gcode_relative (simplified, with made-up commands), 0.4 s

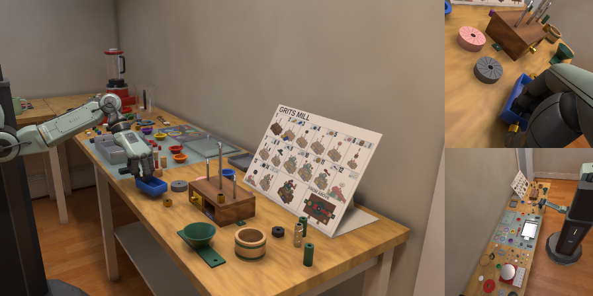R 228 444 823, -1 0 -100, 98 22 -1, 17, tips 19 35 148, 31 72 150, 9 72 149, -13 50 69. Base. Camera 1338 45 1327, -79 52 -33, 55 84 0

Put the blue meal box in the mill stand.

G91 G1 X47.5 Y-30.2 Z18.0 A-0.7 B0.8 C15.1 S2.8
M100 (ring) -1.0 1.9 -0.5
